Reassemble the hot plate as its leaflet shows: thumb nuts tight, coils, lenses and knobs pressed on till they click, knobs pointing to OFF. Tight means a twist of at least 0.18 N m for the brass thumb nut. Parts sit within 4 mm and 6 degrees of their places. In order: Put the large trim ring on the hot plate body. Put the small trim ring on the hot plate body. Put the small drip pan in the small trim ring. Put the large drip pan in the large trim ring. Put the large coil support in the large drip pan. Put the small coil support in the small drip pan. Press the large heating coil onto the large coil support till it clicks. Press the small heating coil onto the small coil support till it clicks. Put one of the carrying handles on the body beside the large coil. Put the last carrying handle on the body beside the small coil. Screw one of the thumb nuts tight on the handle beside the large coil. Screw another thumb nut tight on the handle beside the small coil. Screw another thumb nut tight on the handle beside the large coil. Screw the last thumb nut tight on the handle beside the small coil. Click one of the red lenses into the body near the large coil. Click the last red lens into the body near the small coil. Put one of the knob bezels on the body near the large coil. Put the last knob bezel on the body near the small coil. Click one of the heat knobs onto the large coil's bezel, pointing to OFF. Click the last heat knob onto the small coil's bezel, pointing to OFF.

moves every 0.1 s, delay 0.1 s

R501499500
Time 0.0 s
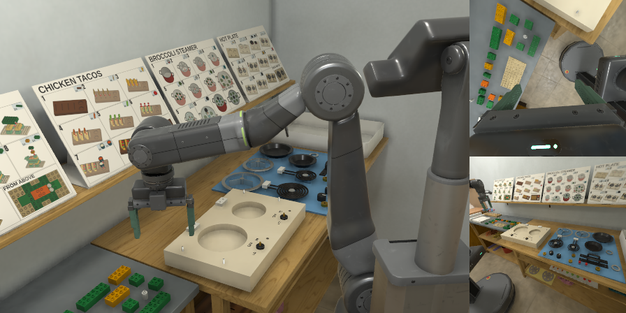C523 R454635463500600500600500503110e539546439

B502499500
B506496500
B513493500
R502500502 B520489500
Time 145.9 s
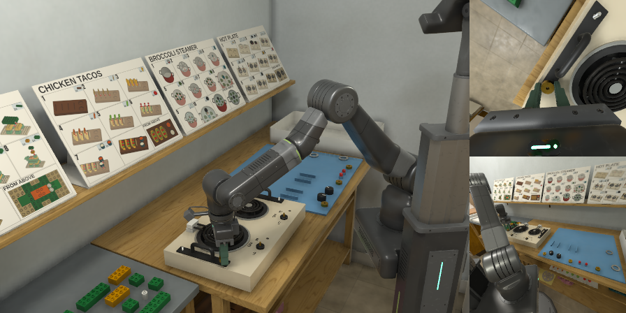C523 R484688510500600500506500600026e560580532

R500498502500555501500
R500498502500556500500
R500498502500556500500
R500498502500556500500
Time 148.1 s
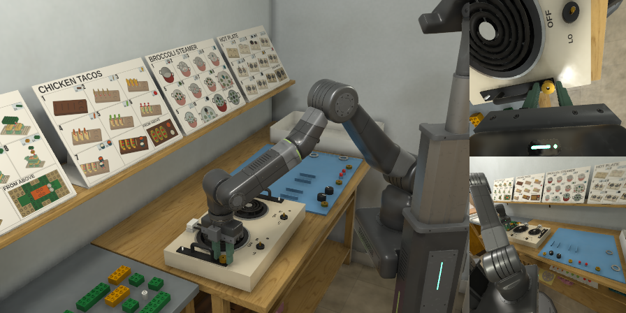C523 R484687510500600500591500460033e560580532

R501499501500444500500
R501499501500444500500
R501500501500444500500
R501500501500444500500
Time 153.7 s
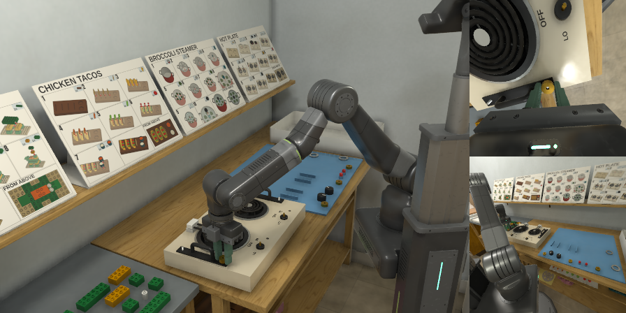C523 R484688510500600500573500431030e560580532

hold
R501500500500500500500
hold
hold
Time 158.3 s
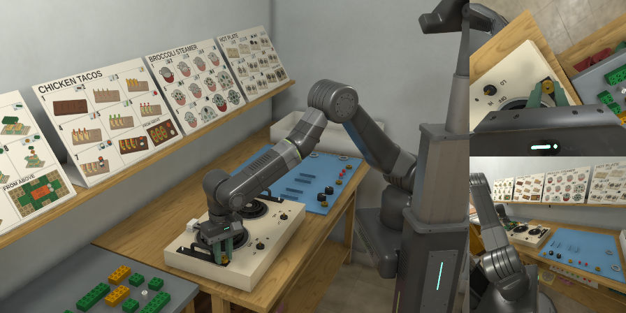C523 R484687510500600500407500464024e560580532

R501499502500556500500
R501499502500556500500
R501499502500556500500
R501499502500556500500
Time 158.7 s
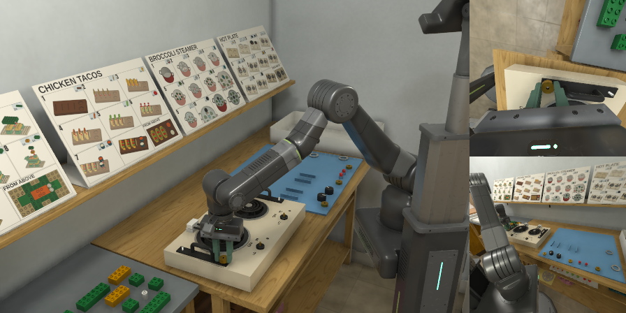C523 R484687510500600500411500545024e560580532

R501499502500556500500
R501499502500556500500
R501499502500556500500
R501499502500556500500
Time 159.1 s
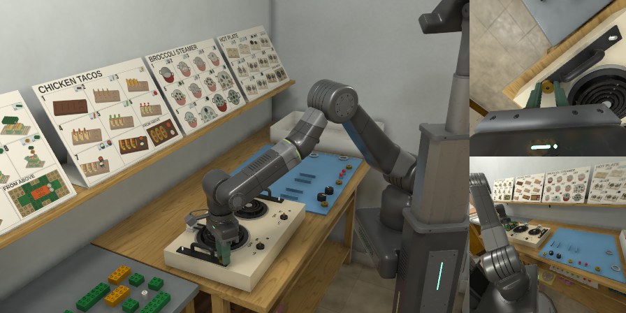C523 R484687510500600500464500593024e560580532

R501499502500556500500
R501499502500556500500
R501499502500555500500
R501499502500555500500
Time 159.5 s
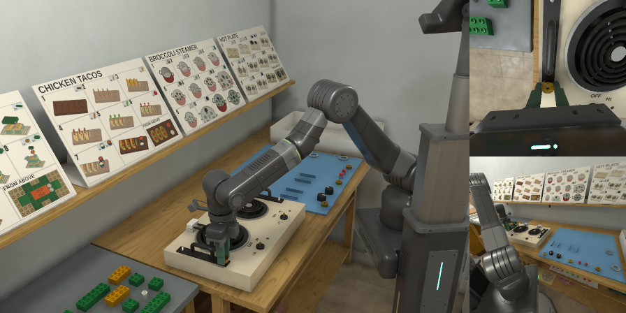C523 R484687510500600500553500585024e560580532

R501499502500550500500
R501499502500542500500
R501499501500525500500
R501499501500510500500
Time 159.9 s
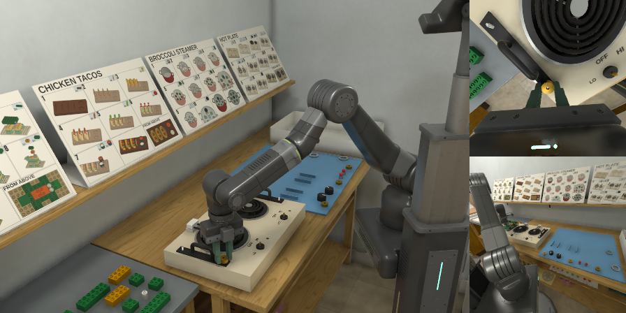C523 R484688510500600500592500539024e560580532

hold
hold
R501499501500502500513
hold
hold
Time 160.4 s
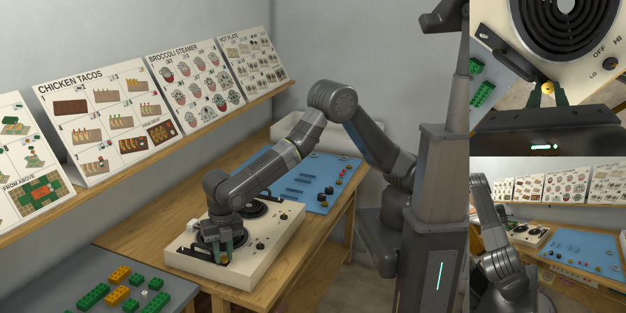C523 R484688510500600500595500532024e560580532

hold
hold
hold
hold
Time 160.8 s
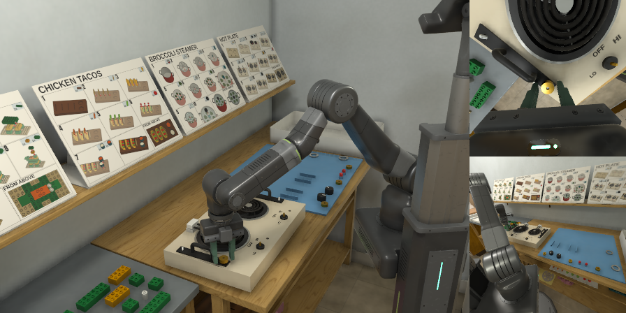C523 R484687510500600500595500530037e560580532

hold
R501490501
R503481503
R511479509500497500500
R521484517500491500500
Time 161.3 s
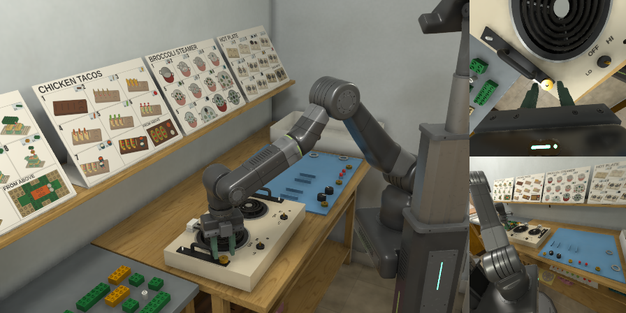C523 R485683510500600500595500531037e562578532

R532491526500481500500
R540496532500473500500
R545500537500470500500
R548503539500470500500
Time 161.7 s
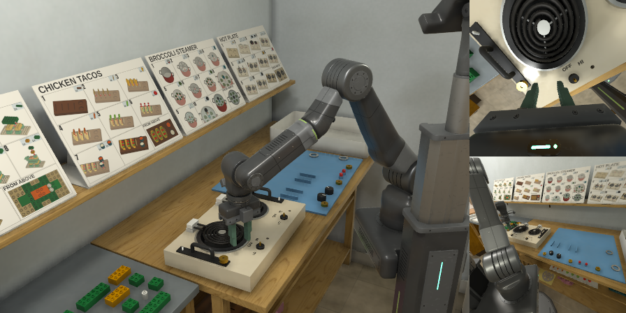C523 R499680522500600500581500558037e571568539

R549504540500470500500
R549504540501470500500
R549504540501471500500
R549504539500471499500
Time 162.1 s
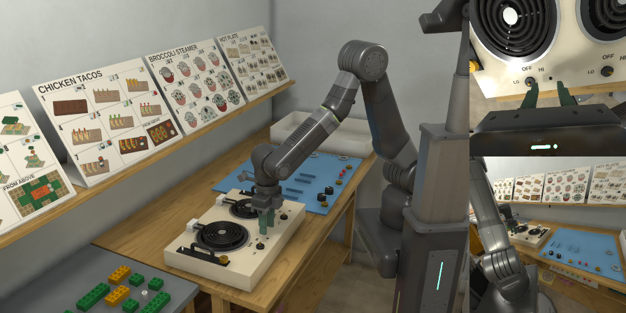C523 R519682540499600500548500588037e583558548

R549504540500470499500
R548504540501470500500
R549503540501471500500
R549504539500471499500
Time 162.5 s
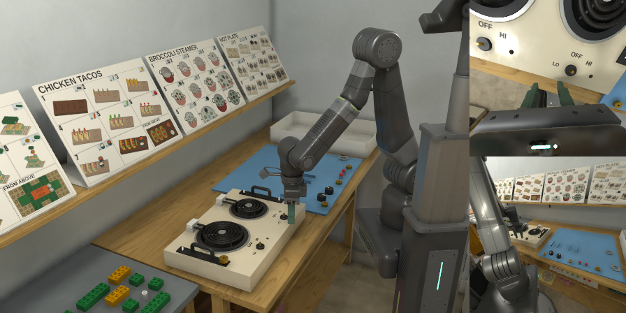C523 R540683557499600500506500600037e594551557

R548504539500470499500
R548504540501470500503
R548504540501470500500
R546504540501469500500
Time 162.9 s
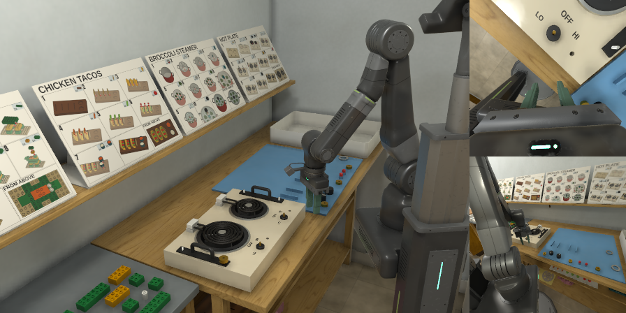C523 R562686576500600500457500590040e607546566

R539504538501471500500
R530503536501473500500
R519503537501477499500
R511503538501481499500
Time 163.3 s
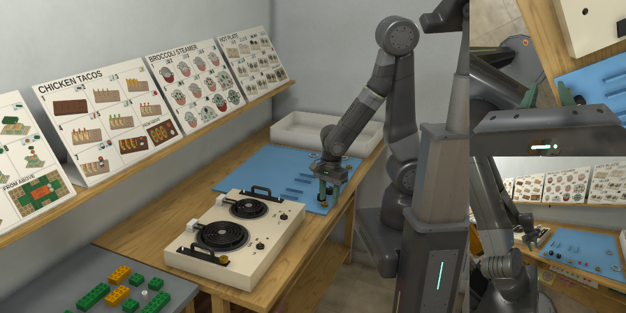C523 R575687592500600500425500566040e611546572

R502503535501483500500
R497504529501485500500
R495507522501489500500
R496509516501494500500
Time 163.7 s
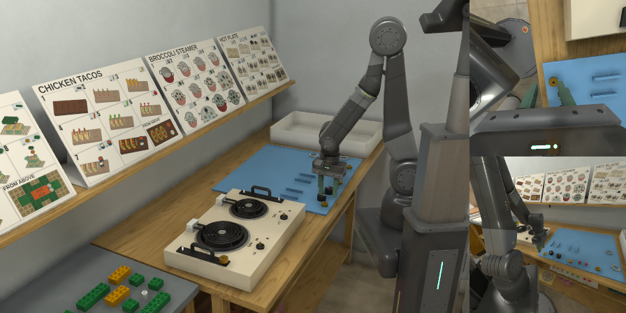C523 R575689605500600500413500549040e605547578

R498510509
R500509504
R500505501500500500500
hold
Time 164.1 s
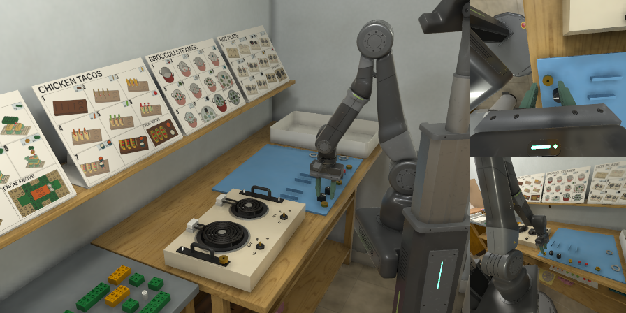C523 R574693607500600500412500547040e599549581

R501500500
R501500500
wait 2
R500500500
R500500499
hold
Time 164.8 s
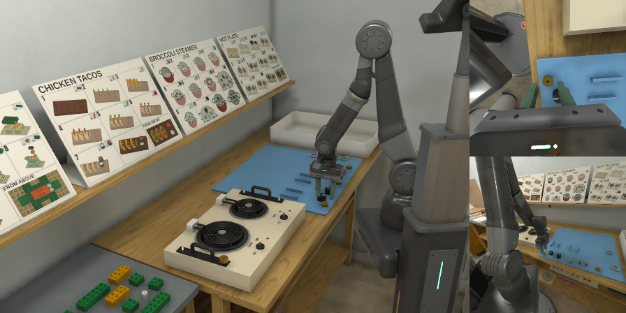C523 R574693607500600500412500547040e599549581

hold
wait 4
R501506501
R502512502
R501515501500500499500
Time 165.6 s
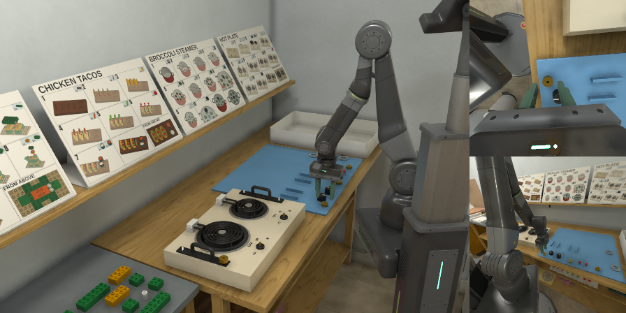C523 R574694607500600500412500547040e598550581

R501514501
R501511500
R501508500
R501504500
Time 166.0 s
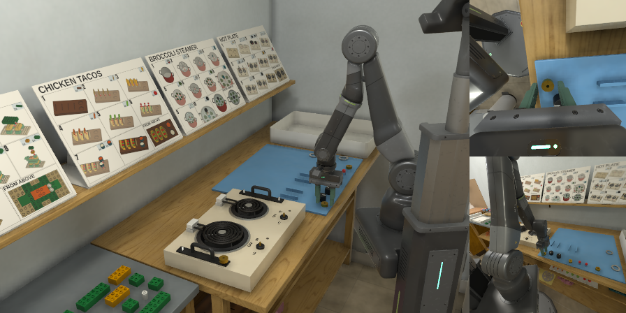C523 R575700607501600500412501547040e589554585

R501502500
hold
R500499500500500501460
hold
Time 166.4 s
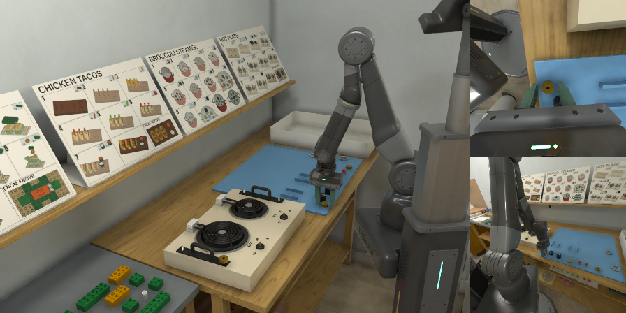C523 R575701607501600500412501547040e588554585

R501500500500500500500
R501500500
hold
hold
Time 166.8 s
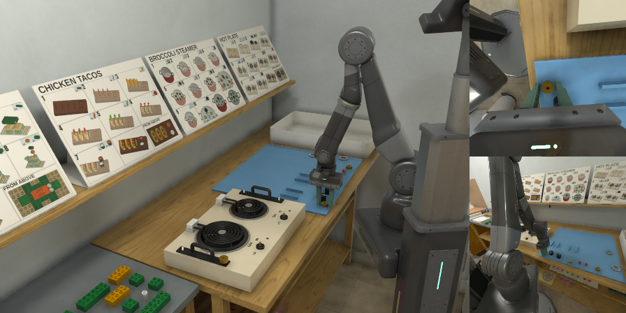C523 R574701607500600500412500547026e588554585

hold
hold
R501491500
R500483500
R493479498500497500500
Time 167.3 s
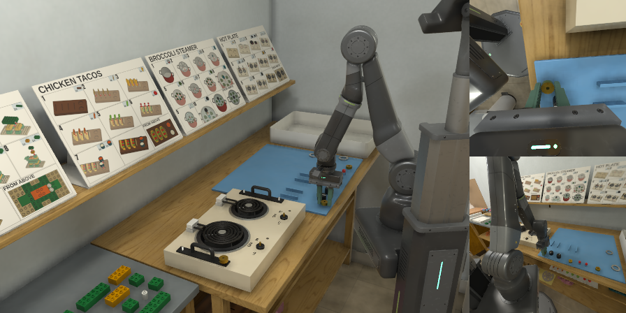C523 R574699607500600500412500547026e590553584

R484478496500493500500
R472478494500485500500
R463479493500479500500
R458481492500477500500
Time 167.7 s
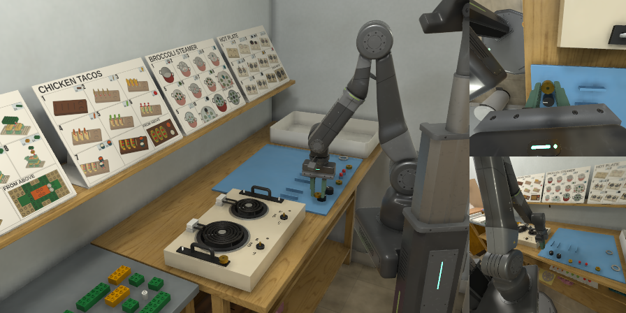C523 R565690605500600501405500532026e599549579

R458481492499477500500
R460482492499478500500
R464484493500480501500
R468486493500482501500
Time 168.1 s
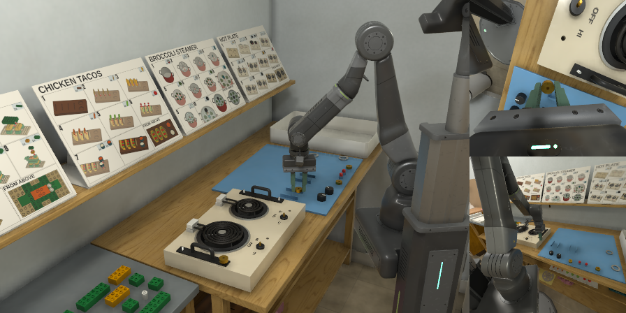C523 R547682601501600500400501499026e597549576

R472489494500483500500
R477493496500484500500
R482496497499487501500
R486500497499493501500
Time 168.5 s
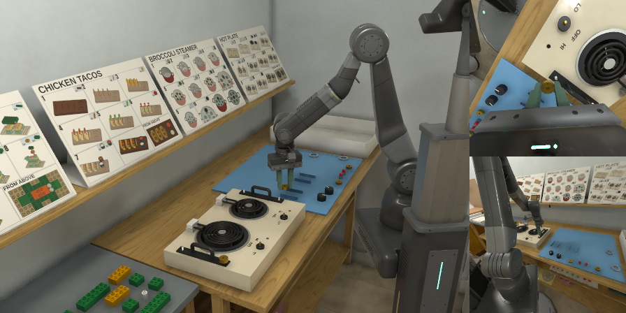C523 R536678599501600501403501474026e594551575

R489505497
R493508499
R498508500
R501505500
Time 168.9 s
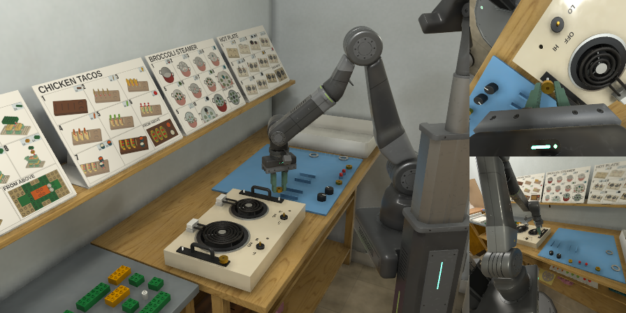C523 R531680598500600500404500471026e589552575

R502501500
hold
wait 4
R501503500
R501506501
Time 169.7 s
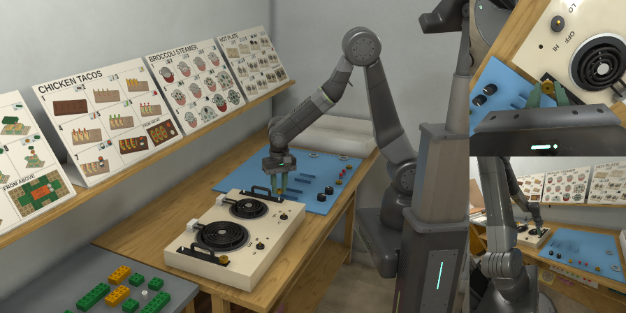C523 R532681598500600500404500471026e588553575

R501507501
R501507500
R501506500
R500504500
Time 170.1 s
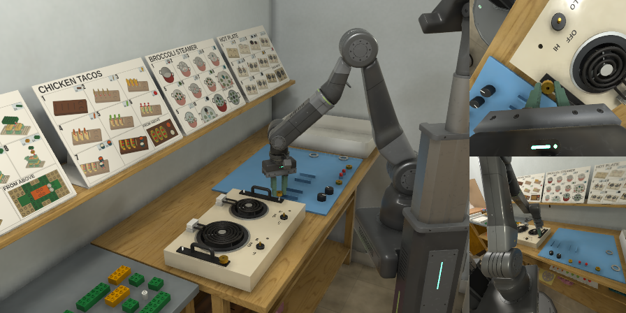C523 R532685598500600500404500471026e585554575

R500502500
hold
hold
hold
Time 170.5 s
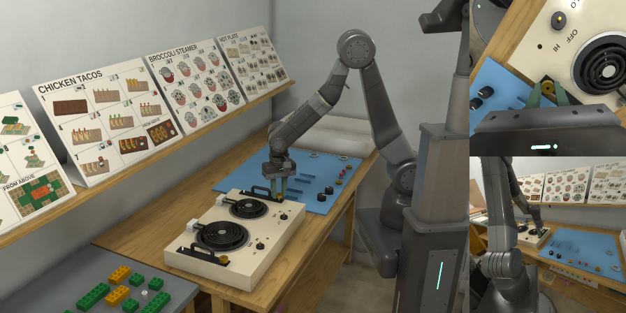C523 R531686598500600500404500471026e585554575

R501503500
R501505500500503500500
R501504501500517500500
R501501501500534500500
R501501501500546500500
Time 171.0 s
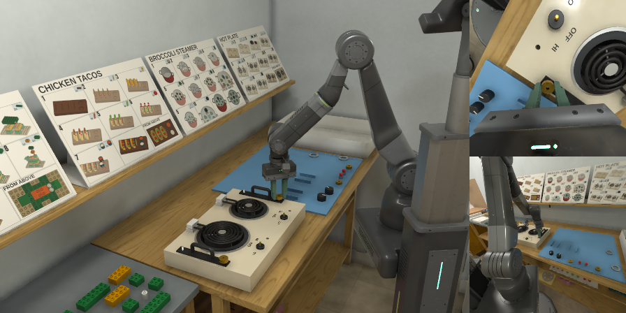C523 R532687598500600500402500481026e584555575

R501501501500553500500
R501501501500556500500
R501501501500556500500
R501501501500556500500
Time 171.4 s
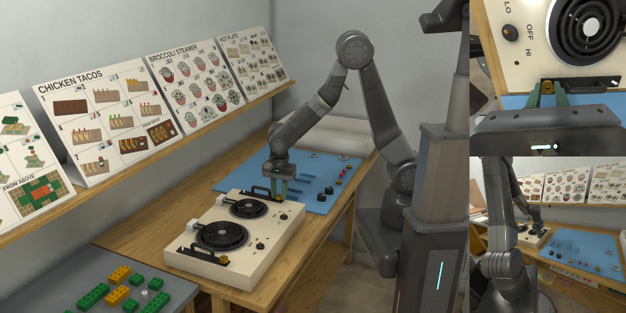C523 R532687598500600500421500561026e584555575

R501501501500556500500
R501500500500556500500
R501500500500557500500
R501500500500556500500
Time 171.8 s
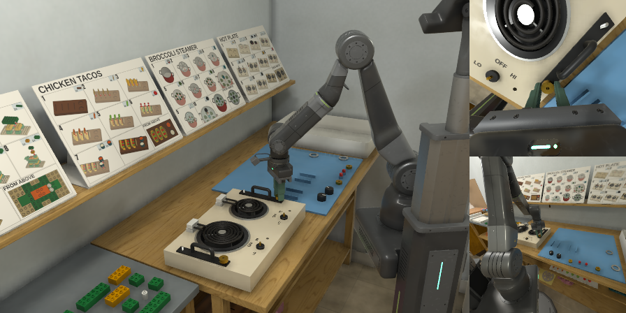C523 R532687598500600500492500600026e584555575

R501500500500556500500
R501500500500556500500
R501500500500556500500
R501500500500556500500
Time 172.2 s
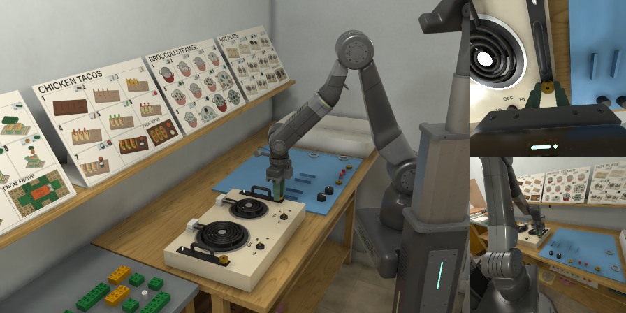C523 R532687598500600500560500580026e584555575

R501500500500556500500
R501500500500556500500
R501500500500556500500
R501500500500556500500
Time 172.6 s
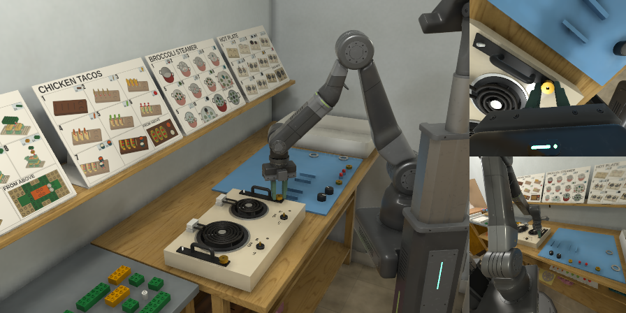C523 R532687598500600500600500498026e583555575

R501500500500556500500
R501500500500555500500
R501500500500555500500
R501500500500550500500
